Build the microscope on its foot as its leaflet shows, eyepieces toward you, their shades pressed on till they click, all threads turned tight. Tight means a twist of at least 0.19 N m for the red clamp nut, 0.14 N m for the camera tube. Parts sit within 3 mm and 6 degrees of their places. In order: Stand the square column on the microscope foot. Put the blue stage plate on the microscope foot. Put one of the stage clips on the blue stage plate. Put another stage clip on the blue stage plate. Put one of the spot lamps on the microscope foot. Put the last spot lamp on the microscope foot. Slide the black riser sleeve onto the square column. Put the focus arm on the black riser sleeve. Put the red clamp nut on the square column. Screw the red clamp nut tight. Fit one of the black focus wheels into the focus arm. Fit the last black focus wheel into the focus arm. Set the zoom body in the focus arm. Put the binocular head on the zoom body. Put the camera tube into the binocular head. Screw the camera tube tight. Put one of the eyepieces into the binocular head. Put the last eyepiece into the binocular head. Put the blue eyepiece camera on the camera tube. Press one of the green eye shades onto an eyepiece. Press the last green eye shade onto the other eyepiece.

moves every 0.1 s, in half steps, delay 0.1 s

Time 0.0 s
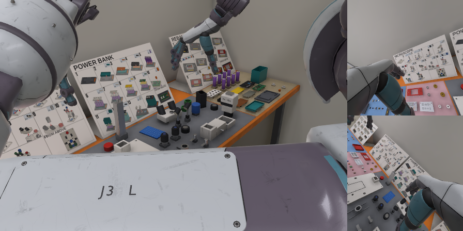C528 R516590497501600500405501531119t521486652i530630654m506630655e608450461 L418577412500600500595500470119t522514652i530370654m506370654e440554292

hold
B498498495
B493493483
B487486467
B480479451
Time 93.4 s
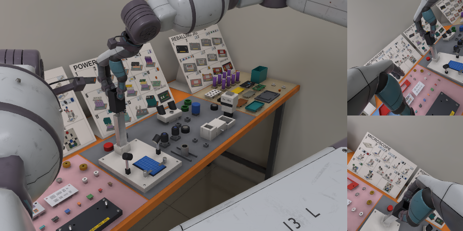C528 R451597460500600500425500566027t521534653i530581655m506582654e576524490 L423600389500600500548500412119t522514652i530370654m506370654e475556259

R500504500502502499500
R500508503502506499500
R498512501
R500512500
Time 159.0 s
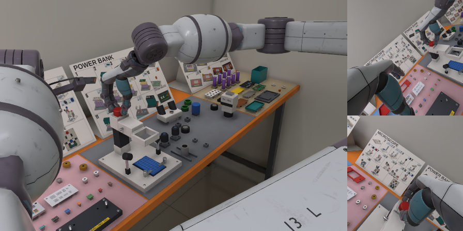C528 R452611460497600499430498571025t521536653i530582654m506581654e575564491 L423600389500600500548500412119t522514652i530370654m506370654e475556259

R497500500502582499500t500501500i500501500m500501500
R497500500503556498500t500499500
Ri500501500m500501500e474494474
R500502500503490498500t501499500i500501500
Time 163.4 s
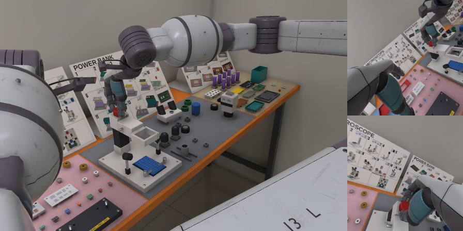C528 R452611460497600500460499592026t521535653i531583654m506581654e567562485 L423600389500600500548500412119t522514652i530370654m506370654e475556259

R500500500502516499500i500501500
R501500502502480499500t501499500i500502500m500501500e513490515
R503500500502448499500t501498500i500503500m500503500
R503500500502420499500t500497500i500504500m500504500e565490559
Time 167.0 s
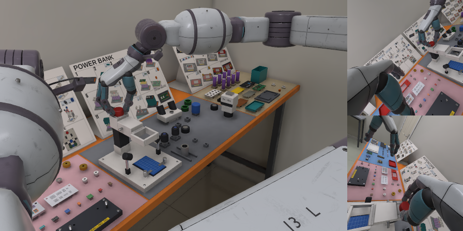C528 R453611460499600499404499472024t519536653i530581654m505581655e587559500 L423600389500600500548500412119t522514652i530370654m506370654e475556259

R500500500500502500500t508524492
R500500500500508500500
R500500500500514500500
R500500500500516500500
R500500500500516500500
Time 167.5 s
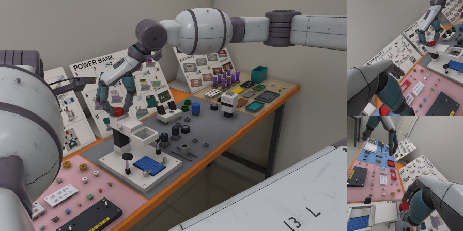C528 R453611460499600499402499478024t518537652i530581654m505581655e587558500 L423600389500600500548500412119t522514652i530370654m506370654e475556259

R500500500500512500500t510523492
hold
hold
Rt508518495i499489496m501493497
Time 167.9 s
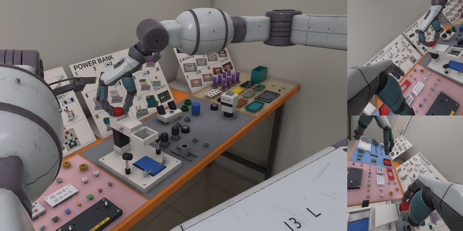C528 R453612460498600499401498484025t518536652i531581654m505582655e588558501 L423600389500600500548500412119t522514652i530370654m506370654e475556259

Rt503506499i500496499m500498499
Rt500499500i500501500m500501500
hold
Ri500501500m500501500
R500500500t501500500i500501500
Rt501498500i500503500m500503500
Rt502493500i499507500m500507500
Rt503492501i499508500m500506500
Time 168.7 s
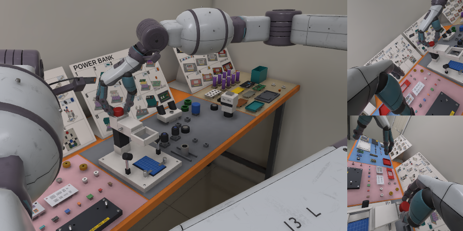C528 R453611460499600499401498484033t518532652i531586654m505586655e588558501 L423600389500600500548500412119t522514652i530370654m506370654e475556259

Rt503495501i499504500m500503500
R500498500i499500500
R500482500i500498500m501499500
R501462502e500476503
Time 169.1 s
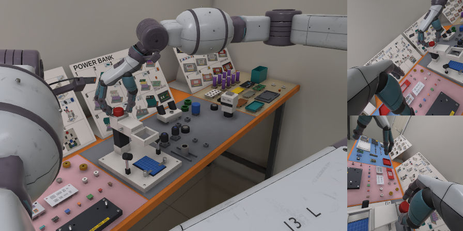C528 R453610460499600499401498484042t521527653i529589654m505589655e588558501 L423600389500600500548500412119t522514652i530370654m506370654e475556259

R506434505500502500500e505460507
R518420514500508500500t500499500i500501500m500501500e514454512
R543432543500524500500e544460527
R571466572499540498500e574472541
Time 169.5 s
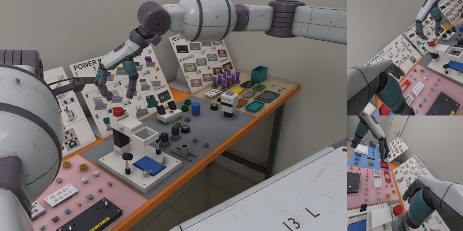C528 R457596464498600500400498492042t521527653i530589654m506589655e592549504 L423600389500600500548500412119t522514652i530370654m506370654e475556259

R587488590499550498500e589482545
R591498592499552498500e591488541
R590500591499552498500e586490534
R588500589499552498500e585490530
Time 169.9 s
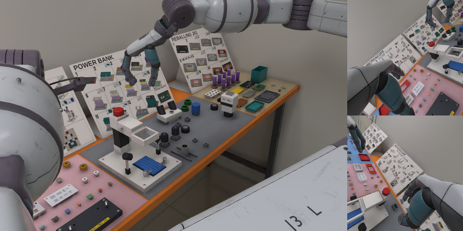C528 R475595482498600499404499528043t521526653i530590654m506590655e611547512 L423600389500600500548500412119t522514652i530370654m506370654e475556259

R590500591500552497500e579492525
R590500591500552497500e573492519
R590500591500552497500e570494516
R588500592500552497500e565494512
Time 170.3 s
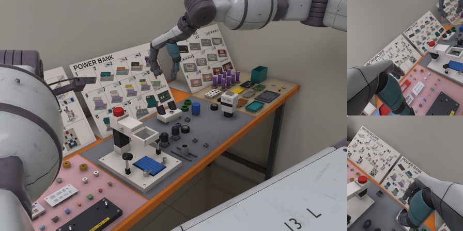C528 R494595500498600499421499561043t521526653i530590654m506590655e628545516 L423600389500600500548500412119t522514652i530370654m506370654e475556259

R590504591500552497500e564496511
R590502591500552497500e563494509
R590502591499552496500e556496506
R588498592499550496500e554496503
